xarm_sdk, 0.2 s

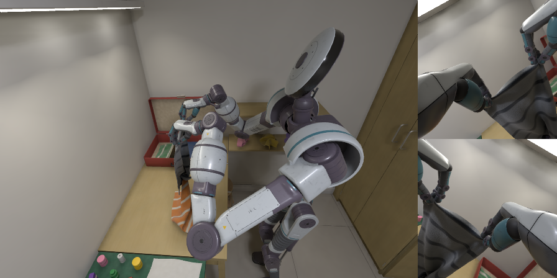R 577 -253 507, 47 9 -88, 86 17 48, 0, tips 20 49 153, 33 63 155, 7 57 152. L 577 -51 506, 47 -12 -88, -85 21 -48, 0, tips 21 -49 154, 26 -68 155, 5 -62 155. Base. Camera 326 744 1056, 9 -82 -56, -100 -8 -6
right.set_servo_cartesian([577.2, -252.9, 507.0, 151.1, 0.0, 101.3])
right.set_gripper_position(0)
right.move_thumb(20.3, 49.0, 153.1)
right.move_index(33.0, 62.6, 155.1)
right.move_middle(6.7, 56.8, 151.7)
left.set_servo_cartesian([577.2, -50.9, 506.0, -151.1, 0.0, -104.1])
left.set_gripper_position(0)
left.move_thumb(21.0, -48.6, 153.6)
left.move_index(25.9, -67.5, 155.2)
left.move_middle(4.9, -62.1, 154.8)
base.move(0.0, 0.0, 0.0)

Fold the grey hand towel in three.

right.set_servo_cartesian([561.2, -236.8, 488.3, 156.1, 0.1, 101.8])
right.move_thumb(25.0, 76.7, 141.6)
right.move_index(28.5, 42.0, 146.3)
right.move_middle(6.9, 53.7, 150.1)
left.set_servo_cartesian([561.2, -34.1, 488.3, -156.2, -0.2, -103.6])
left.move_thumb(24.5, -77.5, 142.0)
left.move_index(28.8, -47.1, 146.4)
left.move_middle(6.5, -52.5, 149.8)
base.move(0.0, 0.2, 0.0)
